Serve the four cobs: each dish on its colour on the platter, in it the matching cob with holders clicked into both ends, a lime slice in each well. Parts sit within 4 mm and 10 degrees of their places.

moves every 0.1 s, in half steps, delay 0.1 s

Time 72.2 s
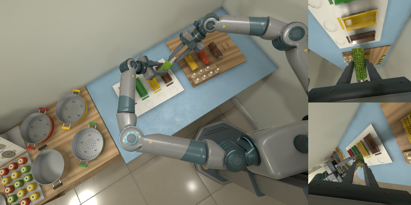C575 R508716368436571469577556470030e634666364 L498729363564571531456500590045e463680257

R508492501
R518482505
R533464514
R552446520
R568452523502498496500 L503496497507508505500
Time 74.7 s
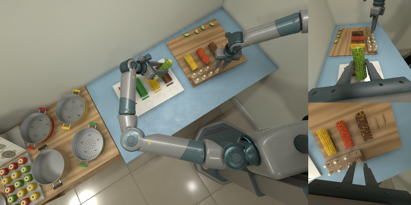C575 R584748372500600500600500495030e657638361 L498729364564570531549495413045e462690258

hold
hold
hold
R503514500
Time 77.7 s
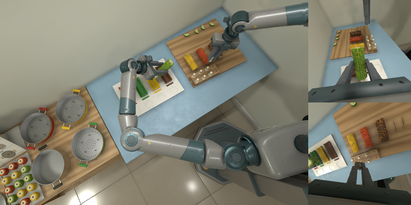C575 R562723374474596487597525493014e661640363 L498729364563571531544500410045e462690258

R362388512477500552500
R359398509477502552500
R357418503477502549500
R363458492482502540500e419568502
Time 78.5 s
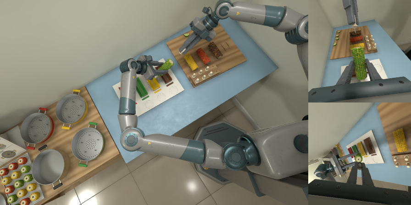C575 R519705374438572468578561484014e643658366 L498729364563571531544500410045e462690258

hold
hold
hold
hold
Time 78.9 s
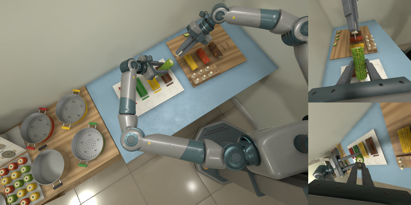C575 R516707373436570469577562484014e641661366 L498729364563571531544500410045e462690258

R493508492
R487518488
R478528484
R474532483
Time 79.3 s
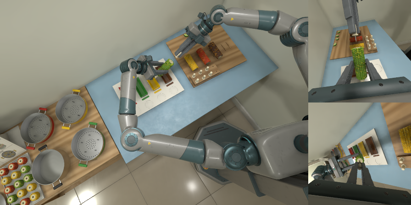C575 R515709372436571469577562484014e640662366 L498729364563571531544500410045e462690258

R474532483
R474528483
R480524486 L503496497
R480524486
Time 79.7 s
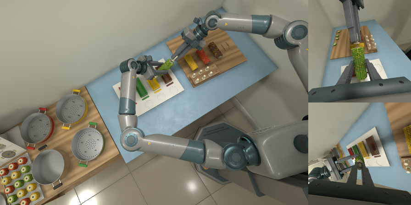C575 R510714370436571469577562484014e635665365 L498729364563571531544500410045e462690258

R480524486
R482520486
R487516488
hold
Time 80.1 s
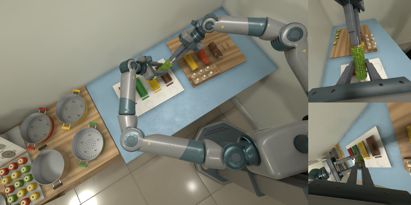C575 R507717368436571469577562484014e633667364 L497730363563571531544500410045e462690258

R500502494
R506496498
R510490499
R514488501
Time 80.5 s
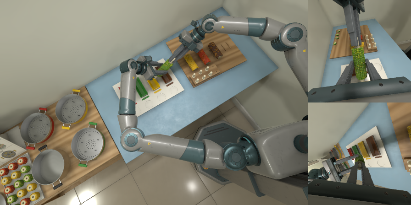C575 R508717369436571469577562484014e633667364 L498729363563571531544500410045e462690258

R511488501
hold
hold
hold
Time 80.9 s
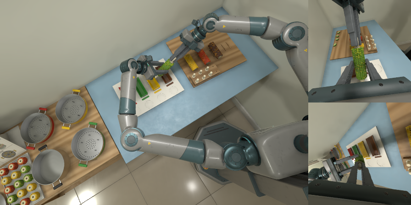C575 R509716369436571469577562484014e634666364 L499728364564570531544500410045e462690258

R506494500500500500516
hold
hold
hold
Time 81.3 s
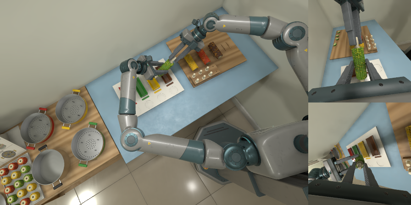C575 R509716369436571469577562484030e634666364 L498729364563571531544500410045e462690258

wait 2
R506496498
R514488501
R525474507
R544454517502500499500
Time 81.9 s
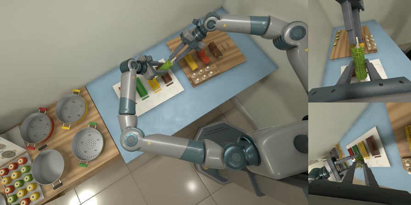C575 R510715369436571469577562484030e634666364 L498729364563571531544500410045e462690258

R559446522 L502496499499498498500
R569466522505500490500 L492498494490492501500
R573504516508500482500 L477502489480482504500
R583552510513500470500 L450510480461464507500
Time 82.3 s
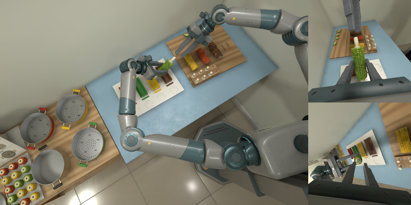C575 R519708373438573470578560484030e641660366 L497729363563572531546498411045e462690258

R595592505518500460500 L427516471445444511500
R607616504523500453500 L410520464435428514500
R619626502526500448500 L402522461434418518500
R630622506528500444500 L399524461435412523500
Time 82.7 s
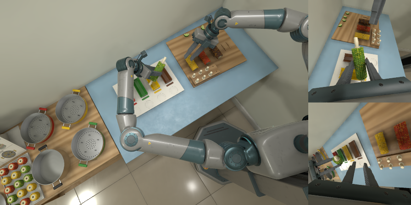C575 R534724374456587479590543490030e646655366 L485732359549583525572477434045e462687258

R637612505528500444500 L401528459439406524500
R638594506525500446500e481460472 L405536461444404527500
R632574504523500451500e481464472 L409546463451402532500
R607550504518500463500e483472478 L417552466458402534500
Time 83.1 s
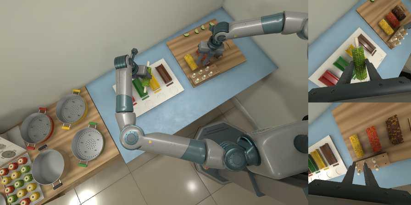C575 R556742375485599493599515494030e645648362 L469738353527595513596475489045e463683259

R578532501513498473500 L425556470467406535500
R544514501 L442548476477424531500e505492517
R521506497 L461536483484444524500e505494517
L478518490492468515500
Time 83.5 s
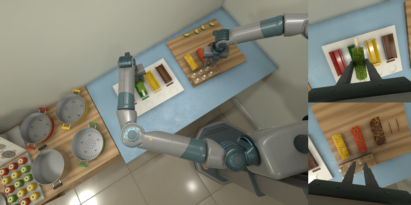C575 R568748376499600500600501495030e644643359 L456747348505600503591495541045e464682262

L492506494
hold
hold
hold
R502514499 L504510499
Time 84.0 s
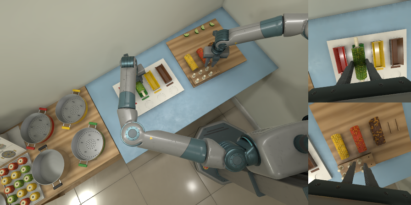C575 R568748375500600500600500495030e644643359 L454749348500600500587500550045e464681262

R502530499 L504526499
R502548499 L503550500
R502556499 L503566500
R502556499 L502562499
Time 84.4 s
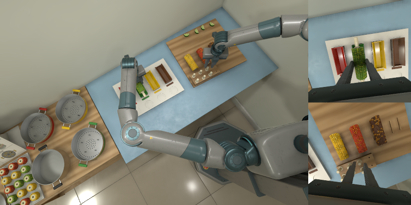C575 R568752376500600500600500495030e643646360 L455753348500600500587500550045e464683262

R504546499e489536515 L503546497500500500500
R504530499e493530514 L503524497
Re498520510
hold
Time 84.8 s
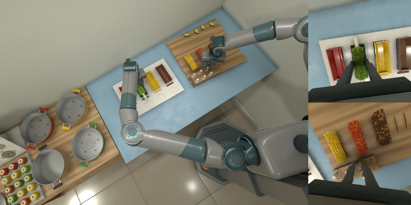C575 R568760376500600500600500495030e641650362 L454763348500600500587500550045e463686263

hold
hold
R502498499500500500470 L502498499500500500517
hold
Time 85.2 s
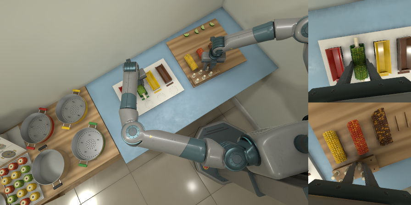C575 R568761376500600500600500495030e641651362 L455763348500600500587500550045e463686263

hold
hold
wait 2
R503480497 L504480499
R503460497 L504458499
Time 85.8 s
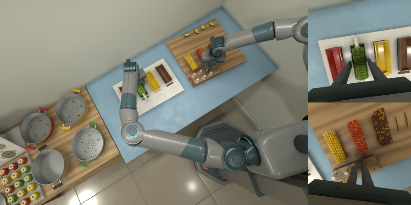C575 R568761376500600500600500495014e641651362 L454763348500600500587500550062e463686263

R506426495 L510422502
R514406485 L522398507
R535408461 L552402523
R558428433 L588420540500500500508e517460549
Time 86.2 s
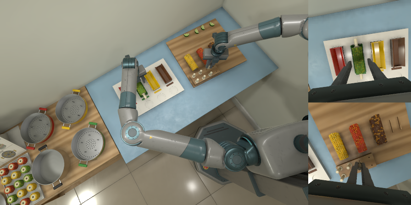C575 R569750374500600500600500495014e644646361 L456751349500600500587500550062e464683263

R583454403 L622446558
R597472386 L643462569498502501500
R604482379 L654476573
R600486383 L658482574
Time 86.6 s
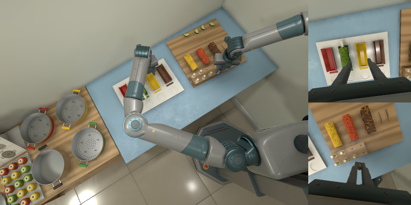C575 R582742359500600501600500495014e654632356 L476742358499600500587500549062e467677271

R581490405 L659488576500502497500e548478604
R560492432 L659492576
R534496460 L659494576502502499500
L659496576
